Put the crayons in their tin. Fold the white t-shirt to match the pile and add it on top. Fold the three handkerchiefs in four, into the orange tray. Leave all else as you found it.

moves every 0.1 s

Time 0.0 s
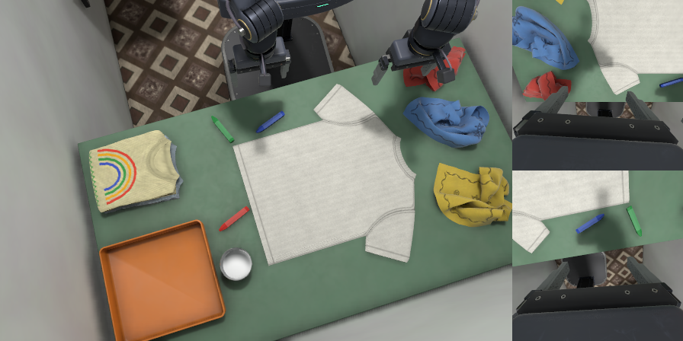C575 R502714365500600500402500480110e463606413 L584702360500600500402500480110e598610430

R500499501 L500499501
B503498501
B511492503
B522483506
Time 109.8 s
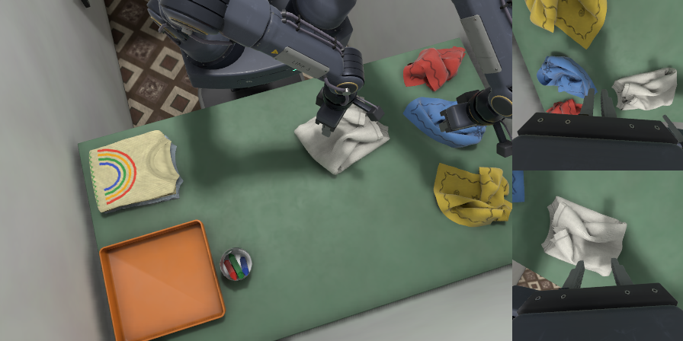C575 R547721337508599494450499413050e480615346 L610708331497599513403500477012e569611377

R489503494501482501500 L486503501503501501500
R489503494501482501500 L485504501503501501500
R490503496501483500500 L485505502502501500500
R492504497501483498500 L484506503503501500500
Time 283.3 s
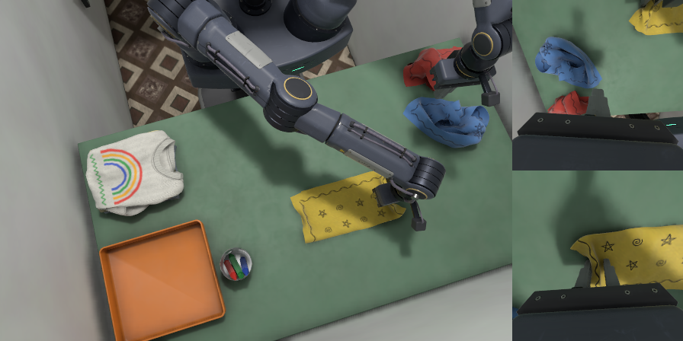C575 R585747295499600500404499474019e517680333 L609708351499600500401499488000e581602408

hold
R499501502501500500497
hold
R500501502500500499497
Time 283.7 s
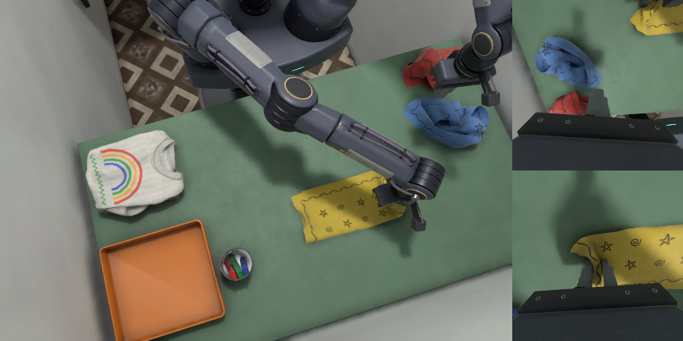C575 R585747295499600500403499474016e517680333 L609708351499600500401499488000e581602408

hold
R499501501500500500497
hold
R499501501500500500497
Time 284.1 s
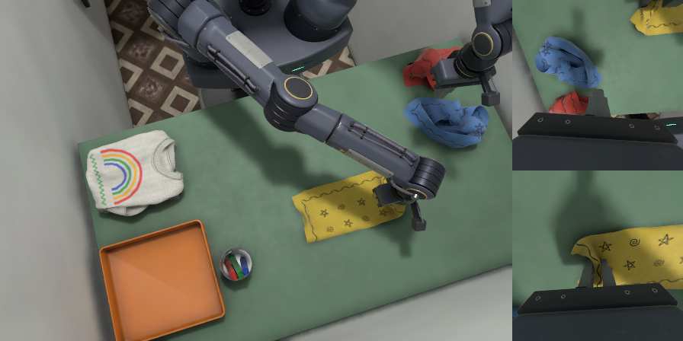C575 R585747295499600500403499474013e517680333 L609708351499600500401499488000e581602408

hold
hold
R498501501
R497501501
hold
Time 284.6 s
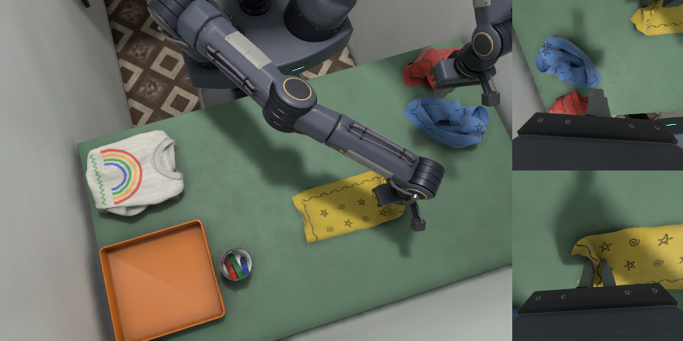C575 R585747295499600500403499474013e517679333 L609708351499600500401499488000e581602408

R497501501
R497501501
R497501500
R497501500
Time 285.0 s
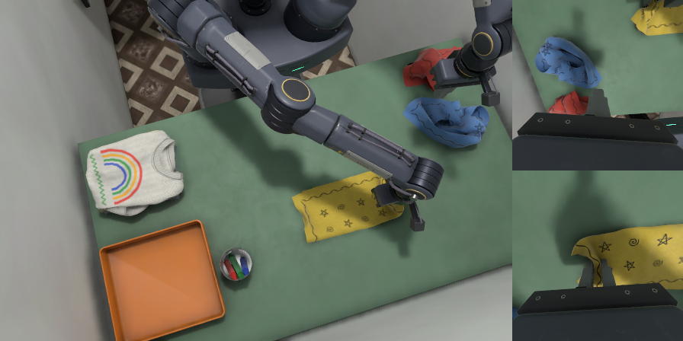C575 R584747295499600500403499474013e516679332 L609708351499600500401499488000e581602408

R497501500
R496501500e496504496
hold
hold
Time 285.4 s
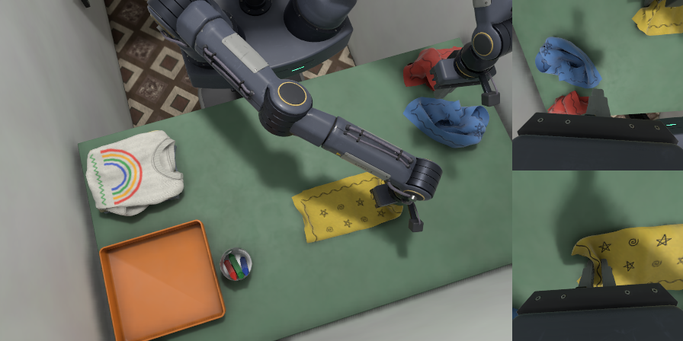C575 R584747295499600500403499474013e515679331 L609708351499600500401499488000e581602408

R497501501
hold
R497501501
R497501500
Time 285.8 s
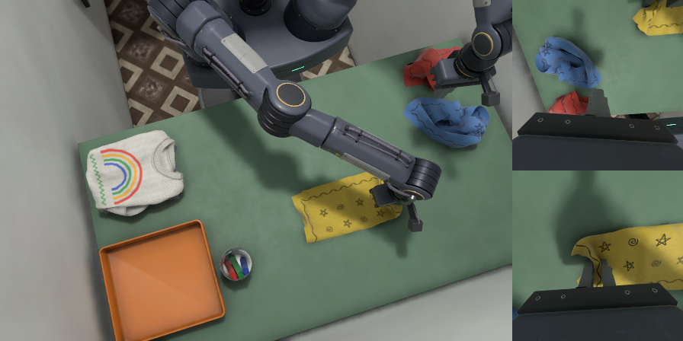C575 R583747295499600500403499474013e514679330 L609708351499600500401499488000e581602408

R496501500
hold
R497501500
R497501500
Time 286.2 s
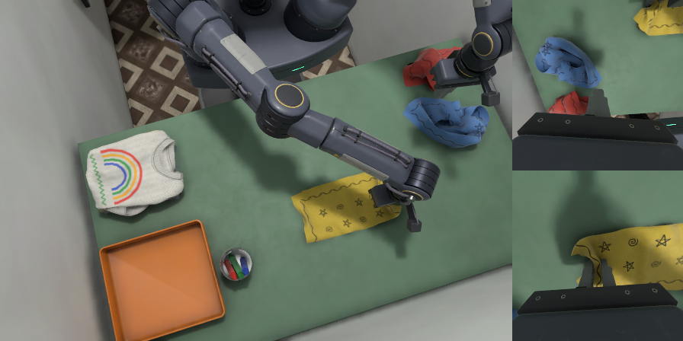C575 R582747295499600500403499474013e513679329 L609708351499600500401499488000e581602408

hold
R497501500
R496501500
hold
